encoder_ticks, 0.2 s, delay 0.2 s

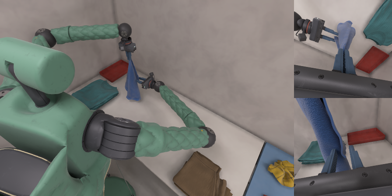R joints 41 44 -59 102 122 -24 -68, 796 -59 255, 34 92 -17, 94 -35 0, 30. L joints 94 29 -87 103 91 -91 -115, 761 -7 475, 7 -3 -100, 16 99 -2, 2. Torso joints 862. Base. Camera -163 -420 1124, 65 20 -73, 29 -96 0
2519,2553,1377,3203,3438,1779,1275,30,3121,2375,1058,3216,3084,1012,738,2,862,0,0,2048

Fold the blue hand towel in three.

2519,2552,1378,3201,3438,1777,1274,21,3121,2375,1058,3216,3084,1012,736,0,862,0,0,2048
